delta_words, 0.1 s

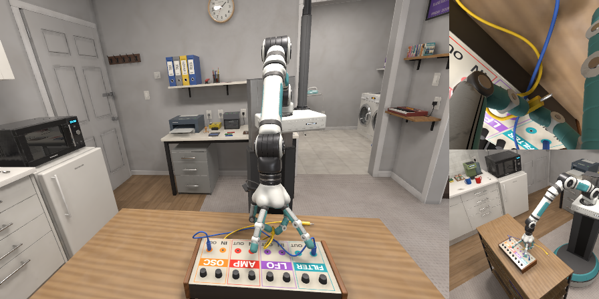R 105 436 497, -2 97 -24, 97 -4 -24, 77, tips 0 -6 129, 101 -33 139, 5 15 137, -70 95 129, -112 -36 129. Base. Camera 505, -2 33 95, 100 7 0

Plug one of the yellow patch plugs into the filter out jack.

R down 12 tipright 2 close 15t500508492i505498496m498487495r501499500l500500501
